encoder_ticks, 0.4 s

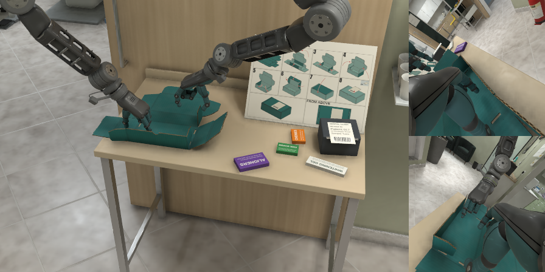R joints 0 46 -80 107 40 -27 -46, 68 -61 931, -1 6 -100, -19 98 6, 45, tips 15 7 120, 15 89 123, 6 43 74, -10 41 66. L joints -42 26 -37 88 58 -14 -107, 5 108 839, 22 2 -98, 0 100 2, 56, tips 18 6 124, 20 -88 128, 6 -44 74, -10 -40 66. Torso joints 687. Base. Camera -1166 -656 1807, 74 33 -59, 40 -92 -1
2049,2573,1135,3267,2500,1743,1530,45,15,7,120,15,89,123,6,43,74,-10,41,66,1571,2348,1629,3044,2706,1894,831,56,18,6,124,20,-88,128,6,-44,74,-10,-40,66,687,0,0,2048

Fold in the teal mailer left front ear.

2002,2439,1165,3170,2371,1684,1595,47,15,4,123,16,89,124,6,43,75,-10,40,66,1411,2346,1723,3183,2643,1863,894,54,15,0,124,15,-93,125,6,-44,75,-10,-40,67,688,0,0,2048
